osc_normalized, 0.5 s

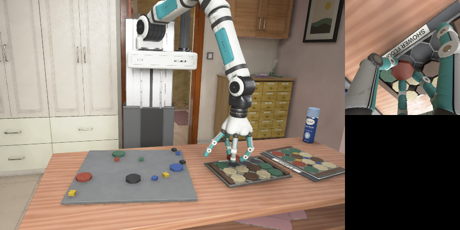R 535 288 44, -1 -1 -100, 98 21 -1, 42, tips 0 -28 147, 95 -31 142, 17 24 147, -17 24 147, -96 -31 142. Base. Camera 1347 -52 412, -96 13 -26, 13 99 4

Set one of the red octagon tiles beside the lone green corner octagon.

[0.005, 0.025, -0.025, -0.001, -0.001, 0.016, 0.65, 0.000, 0.000, 0.000, 0.000, 0.000, 0.000, 0.000, 0.000, 0.000, 0.000, 0.000, 0.000, 0.000, 0.000, 0.000, 0.000, 0.000, 0.000]
